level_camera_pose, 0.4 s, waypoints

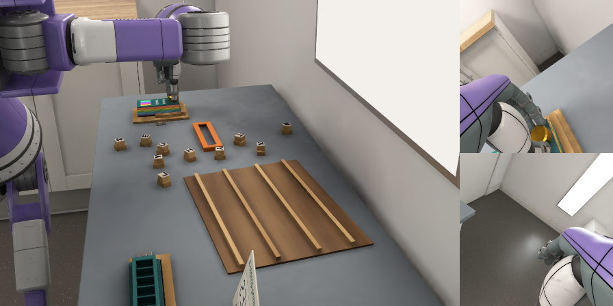R -513 251 656, 0 100 0, 18 0 -98, 96, tips 15 -12 123, 21 106 124, 4 106 125, -13 107 122. L -161 476 1356, 0 100 0, 18 0 -98, 19, tips 16 -30 124, 24 -64 125, 7 -65 125, -10 -41 57. Base. Camera 532, -1 43 90, 100 3 0
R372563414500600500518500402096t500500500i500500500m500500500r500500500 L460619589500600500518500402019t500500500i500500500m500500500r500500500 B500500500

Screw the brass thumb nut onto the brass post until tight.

L459619589500600500447500415005t500488497i499506499m499505498r500499498
